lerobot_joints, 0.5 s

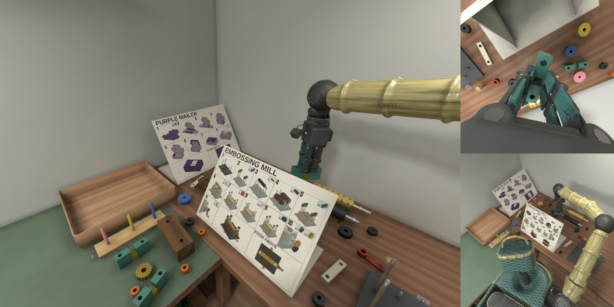R joints 122 9 69 82 124 80 -60, 756 145 244, 0 1 -100, 83 56 1, 22. Torso joints 594. Base. Camera 127 51 597, 74 48 -47, 55 -84 0
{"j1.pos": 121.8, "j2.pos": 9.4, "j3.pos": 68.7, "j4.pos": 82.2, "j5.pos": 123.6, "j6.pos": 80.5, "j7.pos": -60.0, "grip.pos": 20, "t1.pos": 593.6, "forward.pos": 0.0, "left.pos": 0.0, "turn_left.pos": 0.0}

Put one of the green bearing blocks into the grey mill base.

{"j1.pos": 124.4, "j2.pos": 22.0, "j3.pos": 68.9, "j4.pos": 97.9, "j5.pos": 120.5, "j6.pos": 80.0, "j7.pos": -66.6, "grip.pos": 9, "t1.pos": 593.6, "forward.pos": 0.0, "left.pos": 0.0, "turn_left.pos": 0.0}
